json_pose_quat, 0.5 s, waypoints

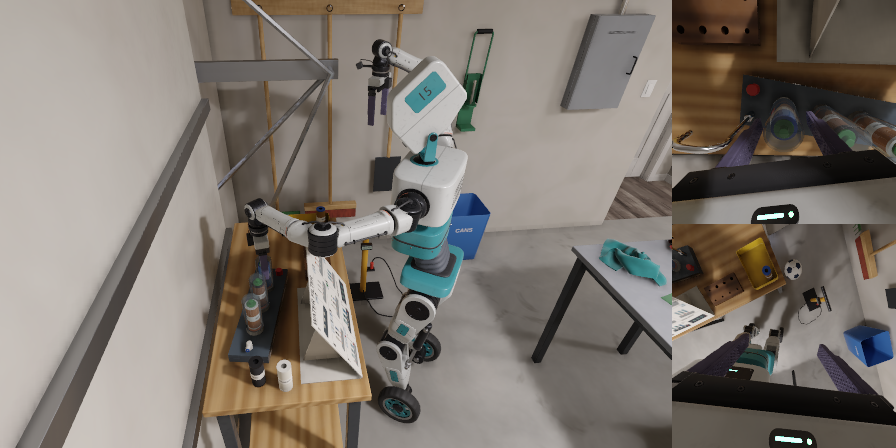R 329 -188 541, 0 0 -100, 0 -100 0, 128. L 504 428 137, 0 0 -100, -67 74 0, 82. Base. Camera -220 1298 1105, 36 -74 -57, -89 -45 1
{"right": {"position": [0.329, -0.188, 0.541], "rotation": [0.000, -1.000, 0.001, 0.000], "gripper": 0.128}, "left": {"position": [0.504, 0.428, 0.137], "rotation": [0.001, 0.362, -0.932, 0.000], "gripper": 0.082}, "base": [0.000, 0.000, 0.000]}

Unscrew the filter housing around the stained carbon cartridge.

{"left": {"position": [0.499, 0.436, 0.209], "rotation": [0.000, 0.353, -0.935, 0.000]}}
